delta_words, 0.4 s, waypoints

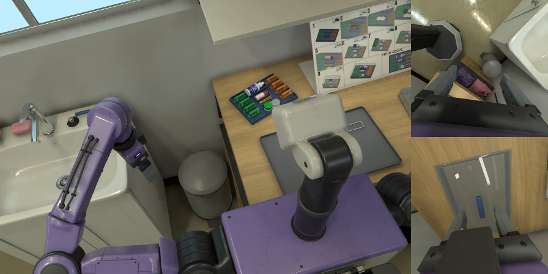R 682 937 756, -1 100 0, -9 0 100, 59. L -284 746 440, 0 100 1, -69 0 72, 93. Base. Camera 1827, -12 82 56, 99 14 0

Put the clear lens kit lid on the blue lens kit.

R right 6 down 9 tipright 1 L right 0 B500500500
